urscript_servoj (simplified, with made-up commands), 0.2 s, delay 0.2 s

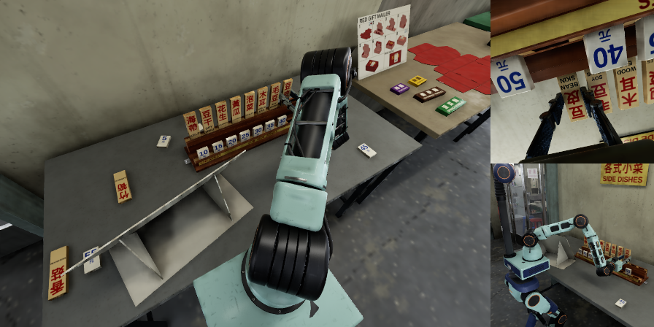R joints 44 66 -20 95 130 91 27, 568 -424 928, 100 2 0, -2 100 0, 41. Torso joints 332. Base. Camera -15 100 1461, 53 -29 -80, -48 -88 0
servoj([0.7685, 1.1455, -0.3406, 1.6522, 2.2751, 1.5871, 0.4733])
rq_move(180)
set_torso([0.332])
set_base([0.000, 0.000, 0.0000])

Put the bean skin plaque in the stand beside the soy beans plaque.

servoj([0.7682, 1.1493, -0.3377, 1.6492, 2.2771, 1.5855, 0.4706])
rq_move(152)
set_base([0.000, 0.000, 0.0001])
